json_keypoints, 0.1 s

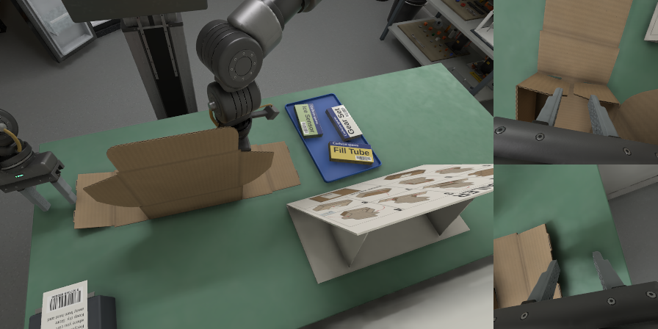R 546 -270 33, 37 13 -92, -1 -99 -14, 54. L 557 152 83, 1 0 -100, 100 -3 1, 42. Base. Camera 872 77 629, -47 16 -87, 25 97 4
{"right": {"points": [501.9, -285.3, 143.5, 546.0, -233.2, 38.1, 545.4, -306.3, 27.6]}, "left": {"points": [555.6, 151.2, 203.3, 588.1, 150.7, 83.7, 526.6, 152.5, 82.8]}, "base": [0.0, 0.0, 0.000]}

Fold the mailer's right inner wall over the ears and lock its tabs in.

{"right": {"points": [501.4, -290.4, 146.6, 547.7, -219.4, 53.2, 547.5, -293.5, 29.2]}, "left": {"points": [558.2, 151.6, 188.2, 588.8, 150.7, 68.0, 526.2, 152.7, 68.4]}, "base": [-0.1, 0.0, 0.000]}
